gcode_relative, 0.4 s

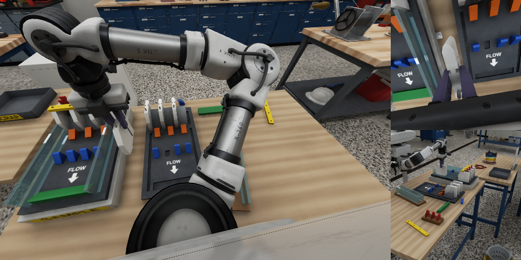R 536 163 213, 0 1 -100, 2 -100 -1, 16. Base. Head -10 52. Camera 244 -13 509, 61 -11 -78, -18 -98 0

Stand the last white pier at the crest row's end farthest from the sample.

G91 G1 X65.2 Y-83.3 Z20.8 A-0.1 B-0.1 C-0.6 S0.0
